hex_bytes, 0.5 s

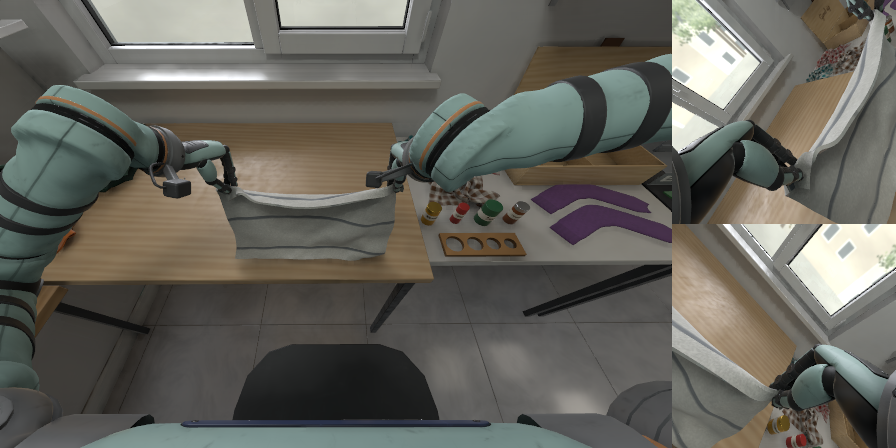R 109 303 309, 0 99 10, 0 -10 99, 0, tips 6 31 105, 19 38 104, 4 46 107. L -202 302 309, 4 99 10, -37 10 -92, 1, tips 15 -27 105, 19 -42 106, 3 -40 105. Base. Head 0 49. Camera 1381, 0 82 58, 100 0 0

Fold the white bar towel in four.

7FBAA0B078167FA803FFF8008008008008008008008008006ED594AFE7E17FF7F6FFF800800800800800800800800800800800800800800
